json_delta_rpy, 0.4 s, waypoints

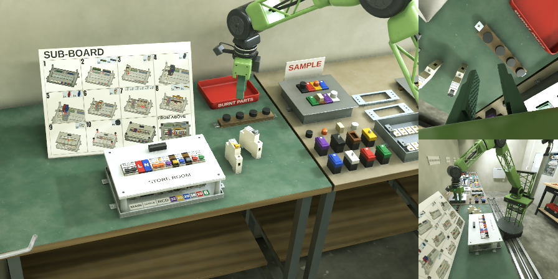R 897 -186 123, 1 -1 -100, 37 -93 1, 32. Base. Camera 176 1213 1165, 40 -68 -61, -84 -54 5

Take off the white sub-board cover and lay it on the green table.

{"arm": {"position": {"x": 40.0, "y": 155.3, "z": 20.0}, "rotation": {"roll": 0.3, "pitch": 0.0, "yaw": 13.2}}}
